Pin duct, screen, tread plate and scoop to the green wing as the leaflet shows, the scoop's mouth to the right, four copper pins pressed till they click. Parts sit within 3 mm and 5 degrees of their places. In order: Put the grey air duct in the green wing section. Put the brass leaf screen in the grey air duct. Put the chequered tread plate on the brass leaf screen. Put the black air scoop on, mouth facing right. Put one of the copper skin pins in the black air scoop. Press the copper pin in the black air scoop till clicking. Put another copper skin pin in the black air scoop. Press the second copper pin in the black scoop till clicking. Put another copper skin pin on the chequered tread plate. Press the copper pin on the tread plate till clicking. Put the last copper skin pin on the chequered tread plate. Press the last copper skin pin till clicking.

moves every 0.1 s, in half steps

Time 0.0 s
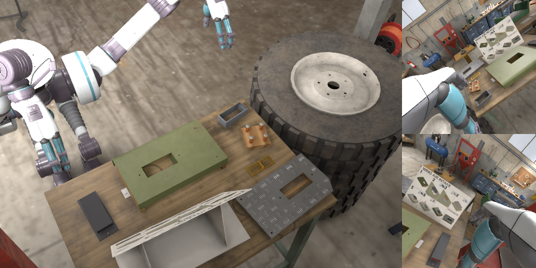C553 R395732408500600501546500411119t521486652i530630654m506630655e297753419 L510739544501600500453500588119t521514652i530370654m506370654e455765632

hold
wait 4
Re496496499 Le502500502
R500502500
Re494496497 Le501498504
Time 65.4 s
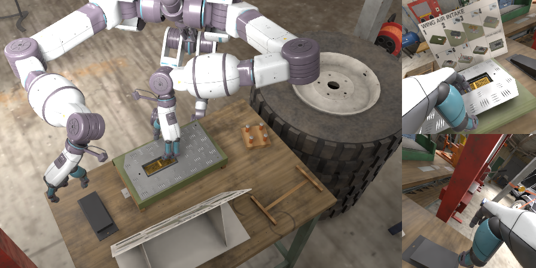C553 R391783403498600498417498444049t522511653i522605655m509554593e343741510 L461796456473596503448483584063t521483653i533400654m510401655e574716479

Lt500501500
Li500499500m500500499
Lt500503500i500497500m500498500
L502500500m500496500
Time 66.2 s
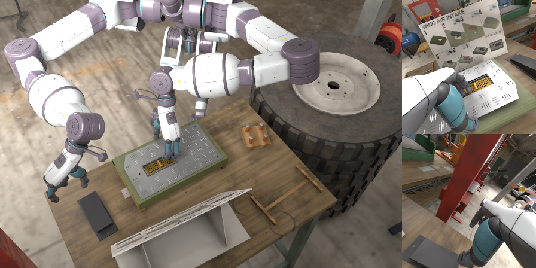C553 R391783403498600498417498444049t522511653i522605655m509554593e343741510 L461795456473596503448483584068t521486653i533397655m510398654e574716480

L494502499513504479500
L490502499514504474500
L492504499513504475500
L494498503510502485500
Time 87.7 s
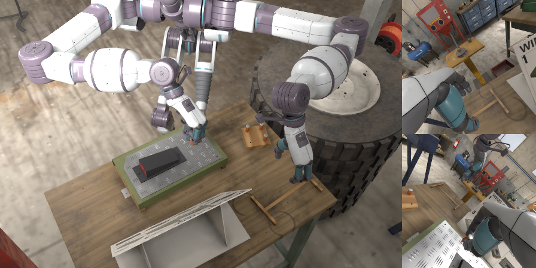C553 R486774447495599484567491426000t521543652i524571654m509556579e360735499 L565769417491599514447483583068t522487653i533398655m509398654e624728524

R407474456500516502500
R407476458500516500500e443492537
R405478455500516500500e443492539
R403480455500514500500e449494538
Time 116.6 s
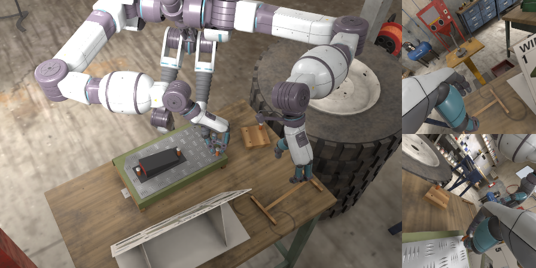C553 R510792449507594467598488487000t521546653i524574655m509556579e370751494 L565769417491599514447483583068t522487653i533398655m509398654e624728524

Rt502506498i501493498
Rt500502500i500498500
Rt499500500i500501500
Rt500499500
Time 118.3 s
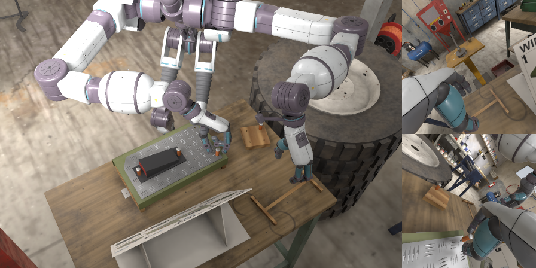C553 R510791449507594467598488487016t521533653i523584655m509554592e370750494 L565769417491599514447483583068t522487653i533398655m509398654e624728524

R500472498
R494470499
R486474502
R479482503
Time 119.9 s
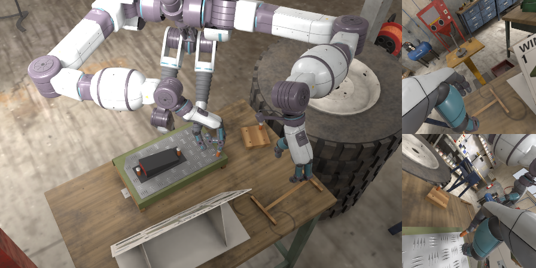C553 R505788450510594466598485487019t521533653i522589655m509554593e364750497 L565769418491599514447483583068t522487653i533398655m509398654e624727524

Ri501490499
Ri502489498
R499524496i502488498
R501514494i502487498
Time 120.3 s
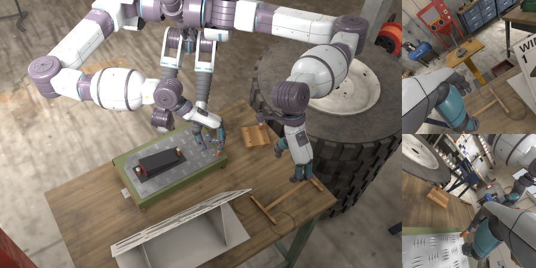C553 R505788451510594466598485487018t521533653i522587655m509554593e364751497 L565769417491599514447483583068t522487653i533398655m509398654e624727524

R501502494i502487498
R499496496
R498492498
R498496500i500497500
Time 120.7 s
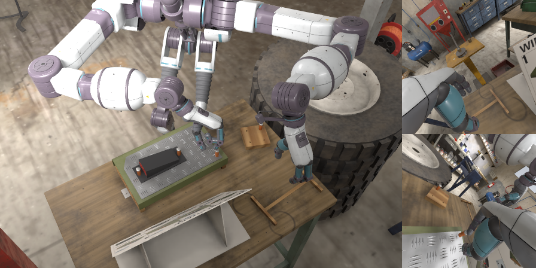C553 R504787450507594467598488487012t521533653i524575653m509554593e365749497 L565769417491599514447483583068t522487653i533398655m509398654e624727524

R498504502i499505501
R498512502i499508501
R498514500i499507501
R498522500i499506501
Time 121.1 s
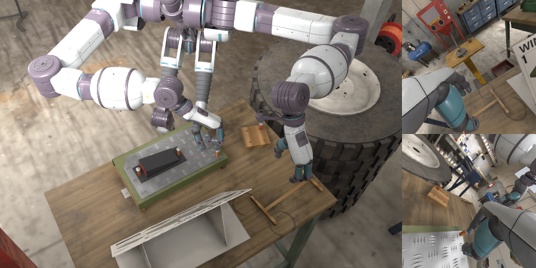C553 R504788450507594467598488487014t521533653i523580654m509554593e364749497 L565769417491599514447483583068t522487653i533398655m509398654e624727524

R498528498i499505501
R500530498i499505501
R500528498i499505502
R501528496
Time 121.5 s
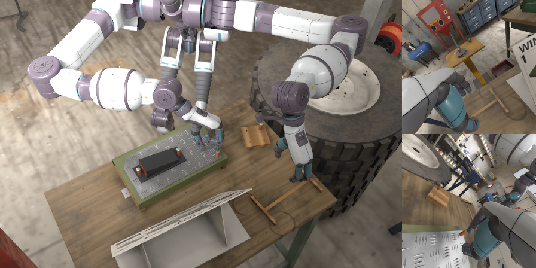C553 R504789450509594466598486487015t521533653i523582654m509554593e363751497 L565769417491599514447483583068t522487653i533398655m509398654e624727524

Ri499506502
hold
hold
R504514497i499507502
R507500495e515480492
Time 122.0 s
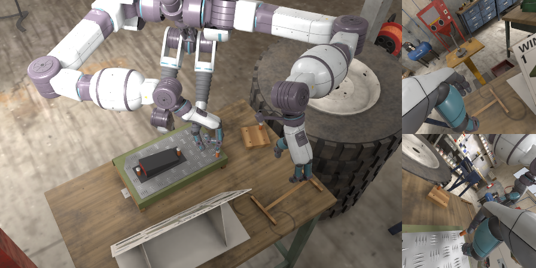C553 R504789450508594467598487487016t521533653i523583655m509554593e363751497 L565769417491599514447483583068t522487653i533398655m509398654e624727524

R509492495
R506486497
R502492500i500497499
R498502500i500496498
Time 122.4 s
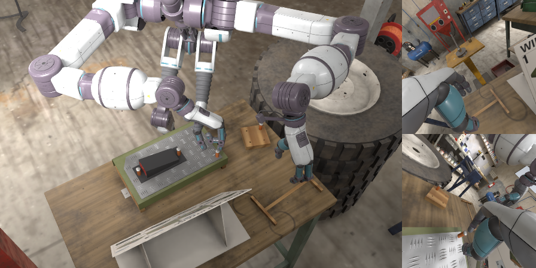C553 R505787450507594467598488487017t521533653i522586656m509554593e365748496 L565769417491599514447483583068t522487653i533398655m509398654e624727524

R496514499
R496520499i500498499
R498522500i500499500
R498528500
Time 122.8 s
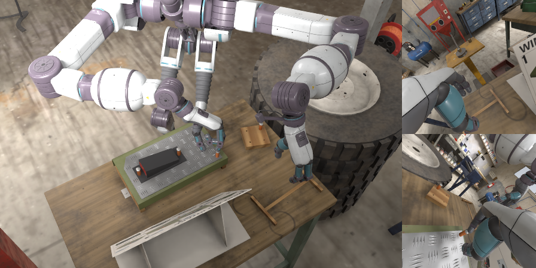C553 R504789450508594466598487487016t521533653i523584654m509554593e364750497 L565769417491599514447483583068t522487653i533398655m509398654e624727524

R498532500
R498536500
R500538498i500498501
hold
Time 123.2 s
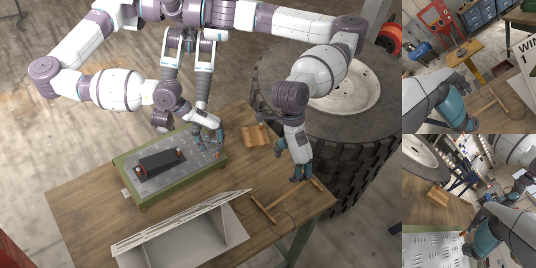C553 R504789450510593466598485487017t521533653i522585655m509554593e363752498 L565769418491599514447483583068t522487653i533398655m509398654e624727524

Ri500497501
hold
R501536496
R502526496
R502516496
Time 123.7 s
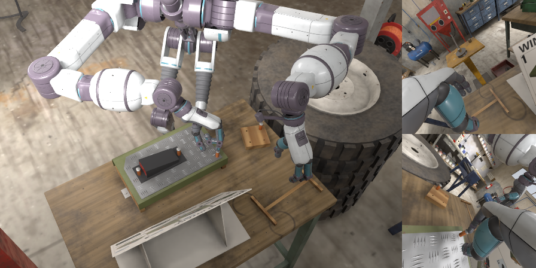C553 R504789450510594466598485487016t521533653i523584655m509554593e363752498 L565769417491599514447483583068t522487653i533398655m509398654e624728524

R504504497i501497499
R504494497e515476492
R502486498
R504478502i500501500
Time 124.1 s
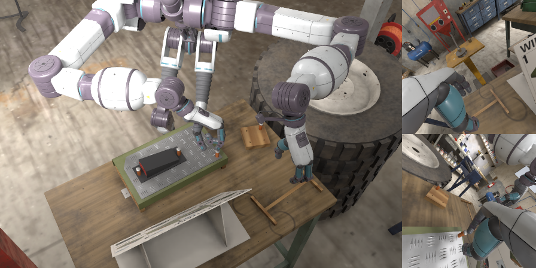C553 R505787450507594467598488487015t521533653i524581654m509554593e365748497 L565769417491599514447483583068t522487653i533398655m509398654e624728524

R514476514500498502500i499502500
R529476526500496502500
R547478538500492502500
R560482548500488502500e543480481
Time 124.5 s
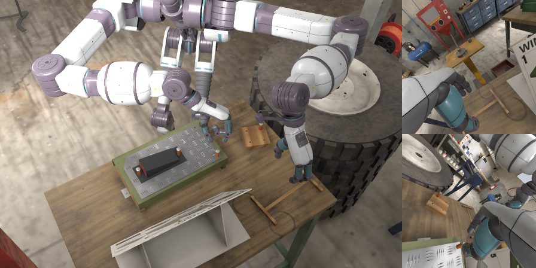C553 R512782456508594467599489491016t521533653i523583654m509554593e370745494 L565769417491599514447483583068t522487653i533398655m509398654e624727524

R569486557500484502500e553482479
R573490562500482500500e557490479
R576496564500480500500e559494479
R577502562498478502500
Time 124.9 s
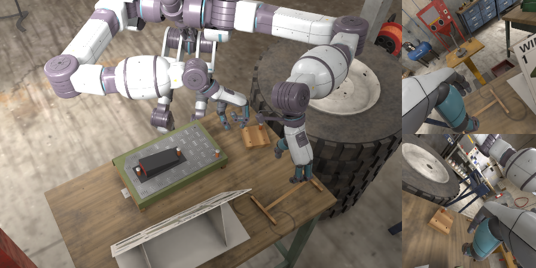C553 R528780469511594468599490505016t521533653i523583654m509554593e382742490 L565769417491599514447483583068t522487653i533398655m509398654e624727524

R577508562498478502500
R575514562500478500500
R573522562500478500500
R569532559498480500500e568514489
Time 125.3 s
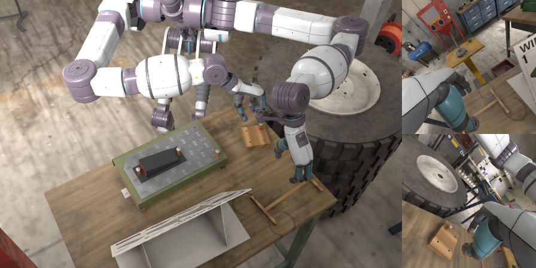C553 R545784483515594469597492521016t521533653i523583654m509554593e397744486 L565769417491599514447483583068t522487653i533398655m509398654e624728524

R562542552498484500500e560518492
R549550543500488500500e549526494
R531552528500492500500
R515548512500494500500
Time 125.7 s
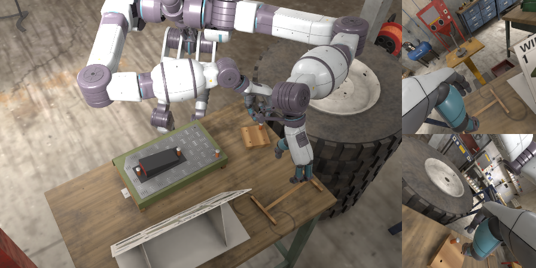C553 R554794491517594470595493529016t521533653i523583654m509554593e408748485 L565769417491599514447483583068t522487653i533398655m509398654e624728524

R505536505
R502522502
R500510502
hold
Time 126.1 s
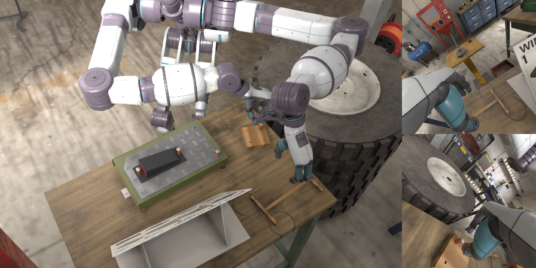C553 R555799491517594470595492530016t521533653i523583654m509554593e409752485 L565769417491599514447483583068t522487653i533398655m509398654e624728524

hold
hold
R500514498
R501528496498500498500
R501536496
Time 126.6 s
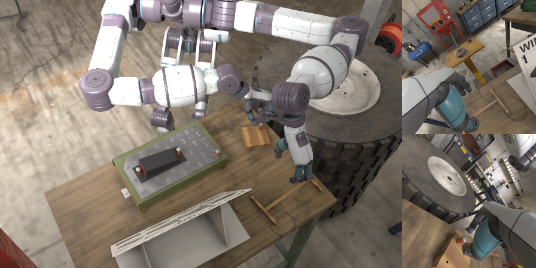C553 R555802491518594470595492530016t521533653i523583654m509554593e408754485 L565769417491599514447483583068t522487653i533398655m509398654e624728524

R500532498500500500500
R500522500
R500514502e502498500
Re498496500
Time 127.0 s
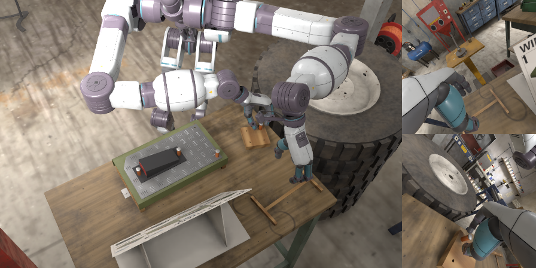C553 R555807490517594470595492530016t521533653i523583654m509554593e408757485 L565769417491599514447483583068t522487653i533398655m509398654e624728524

hold
hold
hold
Rt500503500i500498500
Rt500505500i500496500
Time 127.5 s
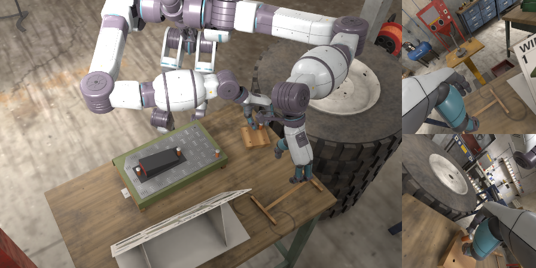C553 R555807490518594470595492530015t521533653i523582654m509554593e408757485 L565769417491599514447483583068t522487653i533398655m509398654e624728524

hold
Rt500504500i500496500
Rt500504500i500496500
Ri500496500
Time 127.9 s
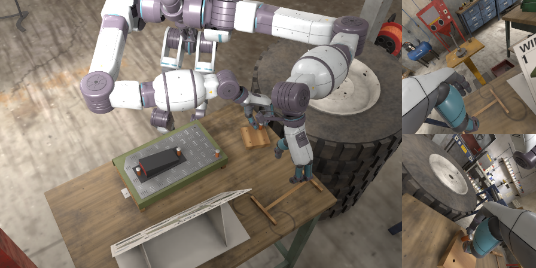C553 R555807490518594470595492530007t521539653i523578655m509554593e408757485 L565769417491599514447483583068t522487653i533398655m509398654e624728524

Rt500504500i500496500
Rt500504500i500496500
Rt500504500i500496500
Rt500504500i501495500
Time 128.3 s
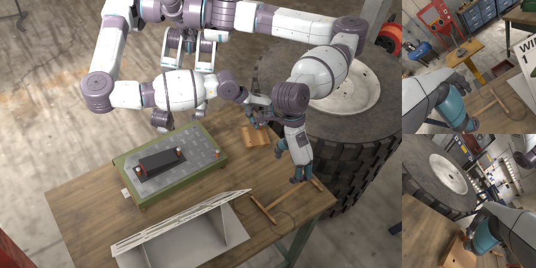C553 R555807490518594470595492530001t521543653i524574655m509554593e408757485 L565769417491599514447483583068t522487653i533398655m509398654e624728524

Rt500502499i500498499
Rt501505498i501494498m500500497
Rt501509497i501491497m500499496
Ri501492497
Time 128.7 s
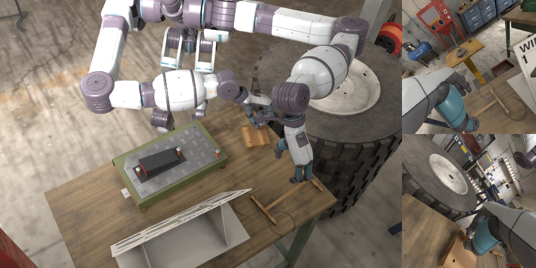C553 R555807490518594470595492530000t521544653i524572655m509554590e408757485 L565769417491599514447483583068t522487653i533398655m509398654e624728524

R500496500i502491498m500500496
R500486500m500500496
R498472500m500500496
R494458499i501492497m500500496
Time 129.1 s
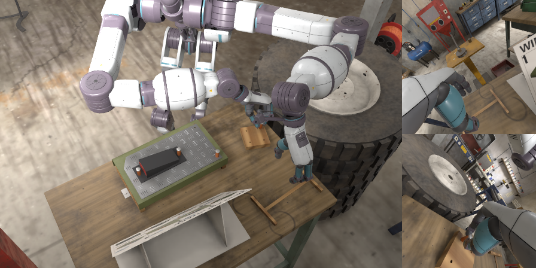C553 R555804490518594470595492530000t521544653i525572655m509554586e408755485 L565769417491599514447483583068t522487653i533398655m509398654e624728524

R478448497
R454442494m500500496
R433446489e432466507
R417450487m500501497e414470513
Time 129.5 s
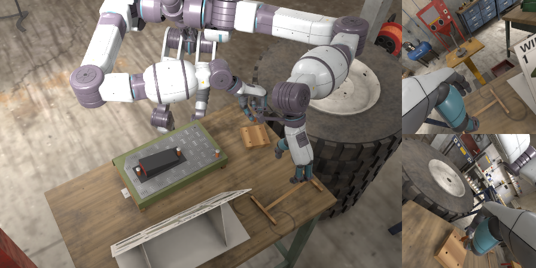C553 R546792489518593469595492530000t521544653i525572655m509554581e399749486 L565769417491599514447483583068t522487653i533398655m509398654e624728524

R407460486e409480518
R401468485502500500500e404490524
R399476485e401496530
R399482485e399498535
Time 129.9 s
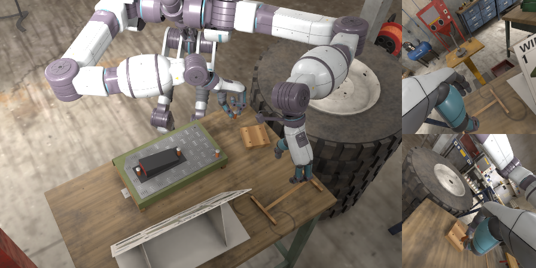C553 R525785486518593470595491530000t521544653i525572655m509555580e378746491 L565769417491599514447483583068t522487653i533398655m509398654e624728524

R399486487500500500500e404502540
R399494487e404508544
R401500485502500500500e411512547
R407504486e419514548
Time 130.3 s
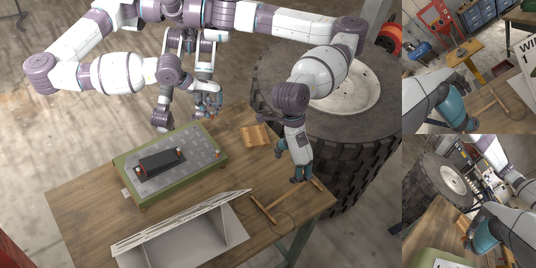C553 R504783484519593469595490530000t521544653i525572655m509555580e358748500 L565769417491599514447483583068t522487653i533398655m509398654e624728524

R421512488e432516544
R442522493e449518534
R464526495e469516522
R486524498t502509498m500501499e487512510
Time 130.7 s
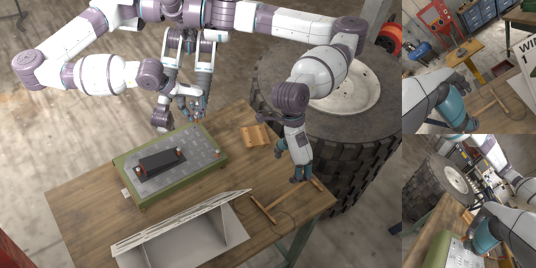C553 R490787482519593470595490530000t521544653i525572655m509555580e346752508 L565769417491599514447483583068t522487653i533398655m509398654e624728524

R498516498
R500508500
hold
R500500500
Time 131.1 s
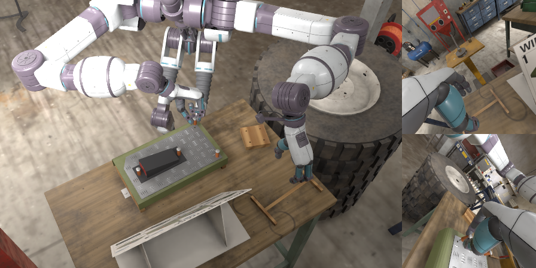C553 R490789482519594470595491530000t522544653i525572655m509556579e346753509 L565769417491599514447483583068t522487653i533398655m509398654e624728524

hold
R500502500
R500508500500500502500
R500510500499500504500
R500510500
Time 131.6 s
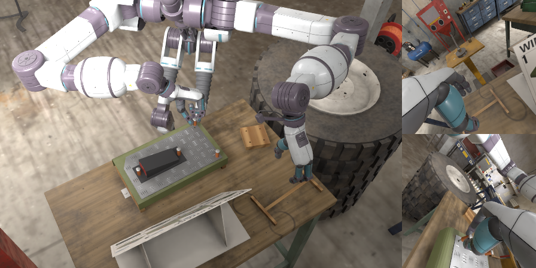C553 R490790482517594470595492530000t522544653i525572655m509556579e347753508 L565769417491599514447483583068t522487653i533398655m509398654e624728524

R500510500
R500510500
R500506500
R500506500
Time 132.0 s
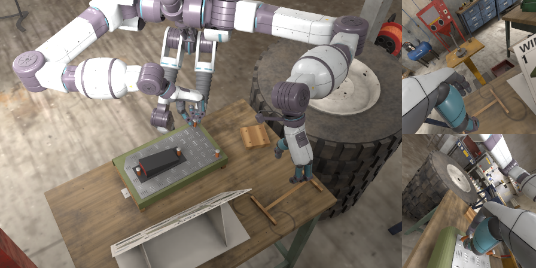C553 R490792482517594470595492530000t521544653i525572655m509556579e347754508 L565769417491599514447483583068t522487653i533398655m509398654e624728524

R500506500
hold
hold
Rt501504499i500496499
Rt501500500i500499500
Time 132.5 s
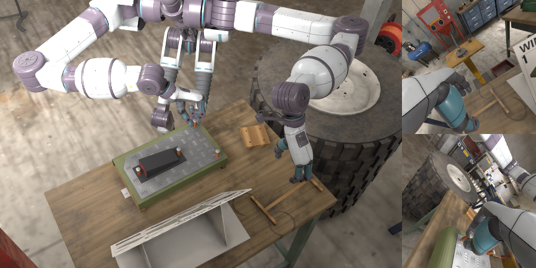C553 R490792482517594470595492530000t521544653i524573655m509556579e347754508 L565769417491599514447483583068t522487653i533398655m509398654e624728524

Rt500499500i500501500
hold
Rt500499500i500501500
Rt500499500i500501500
Rt500495500i499505500m500500501
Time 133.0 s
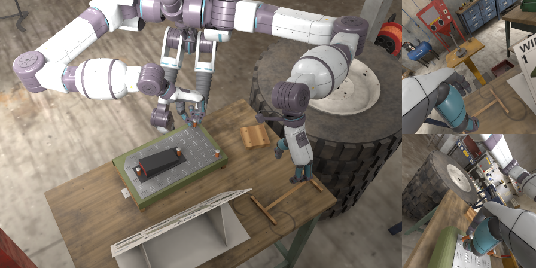C553 R490793482517594470595492530003t521542653i524575655m509556579e347754508 L565769417491599514447483583068t522487653i533398655m509398654e624728524

Rt500491500i499509500m500501504
Rm500498508
Ri499505500m500498510
hold
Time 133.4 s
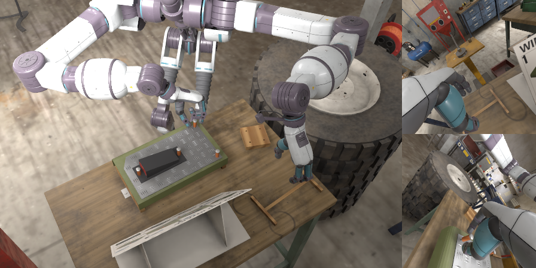C553 R490793482517594470595492530015t521533653i523583655m509554588e347754508 L565769417491599514447483583068t522487653i533398655m509398654e624728524

Rm500501504
Rm500500503
Rm500500503
R500494500
R498484500
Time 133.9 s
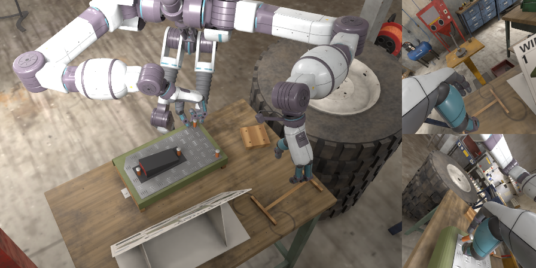C553 R490792482517594470595492530016t521533653i523584655m509554592e347754508 L565769417491599514447483583068t522487653i533398655m509398654e624728524

R496474499
R494468497
R490470497e494480503
R485478494e487484508
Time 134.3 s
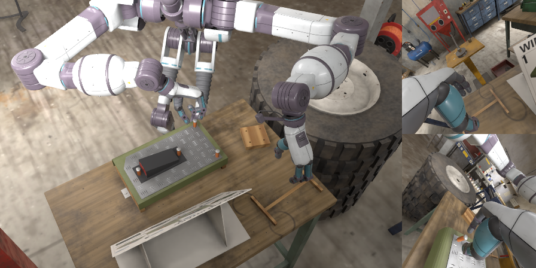C553 R489786482517594470595492530016t521533653i523584655m509554593e346751508 L565769417491599514447483583068t522487653i533398655m509398654e624728524

R481488493e482494512
R479498493e484502512
R483506494e487506510
R491512495e491508507
